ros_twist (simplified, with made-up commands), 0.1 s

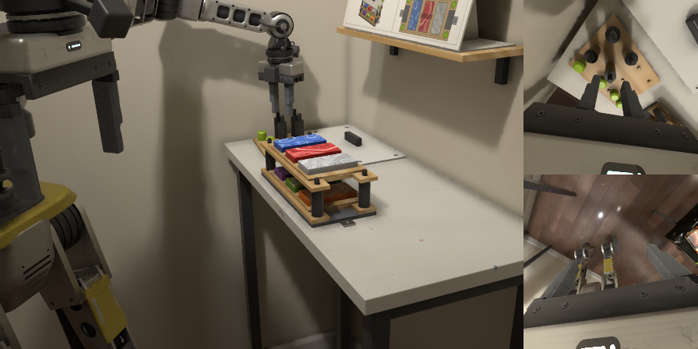R 348 -205 295, 0 0 -100, 0 -100 0, 110. L 227 696 99, 0 0 -100, 94 -34 0, 34. Base. Camera 701 -591 465, -36 86 -37, 93 37 -5

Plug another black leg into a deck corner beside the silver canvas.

right_twist: {linear: {x: 0.000, y: 0.000, z: 0.000}, angular: {x: 0.00, y: 0.00, z: 0.00}}
right_gripper: {position: 0.110}
left_twist: {linear: {x: -0.001, y: 0.003, z: -0.108}, angular: {x: 0.00, y: 0.00, z: 0.00}}
left_gripper: {position: 0.034}
cmd_vel: {linear: {x: 0.000, y: 0.000}, angular: {z: 0.00}}
